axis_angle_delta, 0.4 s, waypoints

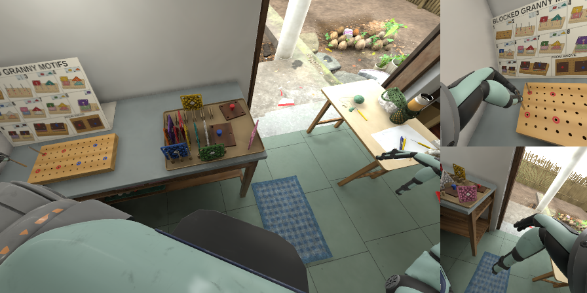R 421 -337 175, -15 40 -91, 94 34 0, 81, tips 13 -10 103, 18 89 104, 3 90 105. L 99 792 146, 42 -16 -89, -38 -93 -1, 0, tips 13 -33 104, 13 -47 106, 5 -37 57. Base. Head 20 54. Camera 101 26 618, 48 20 -85, 34 -94 -3

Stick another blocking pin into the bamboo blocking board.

right position: 0.0 0.0 0.0; rotation: 0.99 0.12 0.05 0.1; thumb: 0.0 0.0 0.0; index: 0.0 0.0 0.0
left position: 0.2 0.2 -3.8; gripper: 0.0; thumb: 0.1 -0.5 -0.2; index: 0.1 0.6 -0.1; middle: 0.0 0.0 0.0
